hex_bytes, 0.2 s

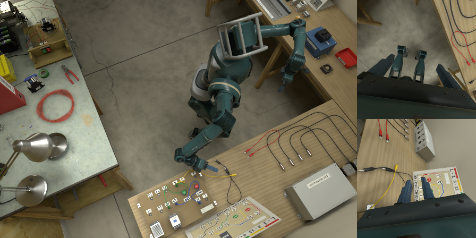R 205 1353 290, 88 41 -26, 30 -88 -38, 26. L 622 1283 791, 0 100 0, -34 0 -94, 110. Base. Camera 1532, 1 92 40, 100 -1 0

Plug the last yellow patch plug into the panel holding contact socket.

83C81F8BB7D98DA535C40800800800800800800000800800800
